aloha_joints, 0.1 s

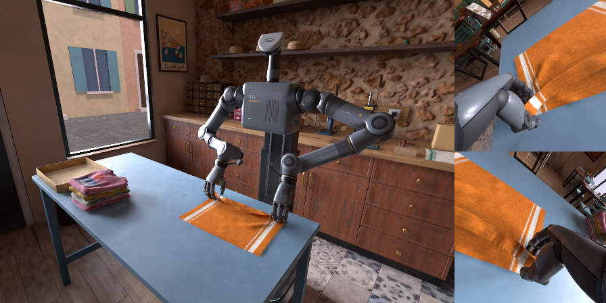R joints 8 39 -63 123 -3 -83 80, 381 -77 25, -15 4 -99, 98 -13 -16, 36, tips 17 21 123, 26 73 125, 6 73 124, -15 73 121. L joints 17 80 -77 134 3 -61 104, 353 232 27, -16 -6 -99, -96 -24 17, 36, tips 17 -21 124, 26 -73 125, 6 -73 125, -15 -73 121. Torso joints 729. Base. Camera 1161 581 562, -75 -59 -30, -62 79 2
[0.297, 1.398, -1.341, 2.344, 0.054, -1.069, 1.811, 0.37, 0.017, -0.021, 0.124, 0.026, -0.073, 0.125, 0.006, -0.073, 0.125, -0.015, -0.073, 0.121, 0.145, 0.688, -1.104, 2.138, -0.056, -1.443, 1.389, 0.38, 0.017, 0.021, 0.123, 0.026, 0.073, 0.125, 0.006, 0.073, 0.124, -0.015, 0.073, 0.121, 0.729, 0.000, 0.000, 0.000]

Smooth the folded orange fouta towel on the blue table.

[0.299, 1.396, -1.340, 2.342, 0.056, -1.068, 1.809, 0.30, 0.017, -0.025, 0.124, 0.025, -0.068, 0.125, 0.006, -0.069, 0.125, -0.015, -0.069, 0.121, 0.147, 0.687, -1.103, 2.136, -0.054, -1.443, 1.388, 0.31, 0.017, 0.025, 0.123, 0.026, 0.069, 0.125, 0.006, 0.070, 0.124, -0.015, 0.069, 0.121, 0.729, 0.000, 0.000, 0.000]
